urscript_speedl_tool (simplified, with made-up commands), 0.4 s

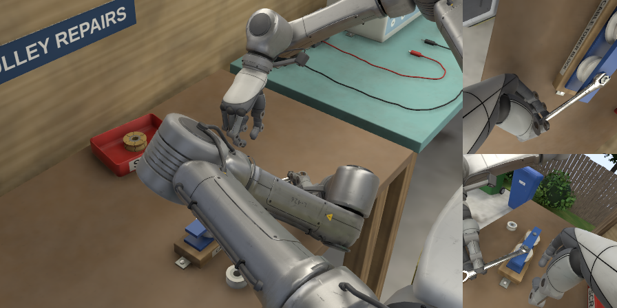R 41 729 980, 7 99 -13, -62 -6 -78, 10, tips 17 32 122, 18 70 124, 7 47 80, -11 44 71. L 135 791 926, -35 10 93, -5 -99 9, 0, tips 17 -41 134, 26 -57 135, 7 -58 136, -11 -46 60. Base. Camera 861, 0 61 79, 100 -1 0

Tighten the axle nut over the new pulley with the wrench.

right: speedl(in_tool([0.000, 0.000, 0.000, 0.00, 0.00, 0.00]), a=5)
right: rq_move(229)
right: set_thumb([0.000, 0.000, 0.000])
right: set_index([0.000, 0.000, 0.000])
right: set_middle([0.000, 0.000, 0.000])
right: set_ring([0.000, 0.000, 0.000])
left: speedl(in_tool([0.001, -0.004, -0.031, 0.00, -0.23, 0.04]), a=5)
left: rq_move(255)
left: set_thumb([0.013, -0.078, -0.049])
left: set_index([-0.011, 0.037, -0.021])
left: set_middle([-0.004, 0.041, -0.025])
left: set_ring([0.000, 0.000, 0.004])
set_base([0.000, 0.000, 0.000])
